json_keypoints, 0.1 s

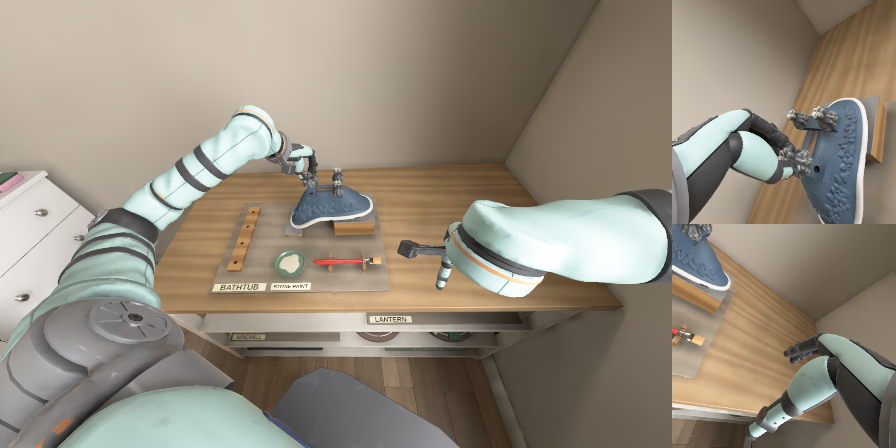R 404 -19 228, 0 0 -100, 100 0 0, 81, tips 13 -10 103, 18 89 104, 3 90 105. L 521 342 224, 9 2 -100, -98 16 -9, 10, tips 13 -29 104, 17 -51 105, 3 -52 105. Base. Head 27 42. Camera 135 40 581, 57 34 -75, 45 -89 -6
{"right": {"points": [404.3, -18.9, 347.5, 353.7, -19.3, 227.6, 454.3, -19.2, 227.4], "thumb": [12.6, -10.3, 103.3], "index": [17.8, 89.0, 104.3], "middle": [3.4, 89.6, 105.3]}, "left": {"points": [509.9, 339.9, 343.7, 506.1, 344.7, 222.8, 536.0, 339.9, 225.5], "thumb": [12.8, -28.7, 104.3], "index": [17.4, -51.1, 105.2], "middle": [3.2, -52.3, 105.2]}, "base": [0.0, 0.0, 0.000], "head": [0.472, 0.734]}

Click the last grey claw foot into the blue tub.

{"right": {"points": [404.7, -19.3, 347.4, 354.0, -19.5, 227.6, 454.6, -19.5, 227.2]}, "left": {"points": [510.7, 339.6, 340.8, 512.0, 343.6, 220.4, 531.7, 340.4, 222.2], "thumb": [13.0, -36.3, 102.1], "index": [17.2, -47.3, 103.9], "middle": [4.0, -48.5, 103.3]}, "base": [0.1, -0.1, 0.000], "head": [0.470, 0.734]}
